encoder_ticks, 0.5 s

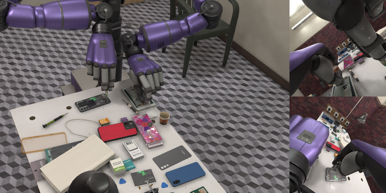R joints 90 50 -98 138 38 -101 108, 622 -306 101, 9 -7 -99, 93 -36 11, 0, tips 28 69 217, 41 91 220, 11 91 219, -18 75 98, -39 73 89. L joints 78 1 -106 99 -4 -94 105, 764 -168 59, 62 -6 -78, -78 7 -62, 12, tips 29 -54 196, 30 -110 198, 11 -76 130, -17 -70 116, -37 -69 104. Torso joints 397. Camera 1810 -852 1126, -65 42 -64, 48 87 8
3071,2618,928,3622,2483,904,3274,0,28,69,217,41,91,220,11,91,219,-18,75,98,-39,73,89,2936,2061,836,3177,2002,981,3237,12,29,-54,196,30,-110,198,11,-76,130,-17,-70,116,-37,-69,104,397

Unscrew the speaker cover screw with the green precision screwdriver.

3102,2782,884,3643,2444,1250,2948,0,28,79,215,40,86,218,11,87,217,-18,75,97,-38,73,89,2936,2061,837,3177,2002,981,3237,12,29,-54,196,30,-109,198,11,-76,130,-17,-71,116,-37,-68,103,397
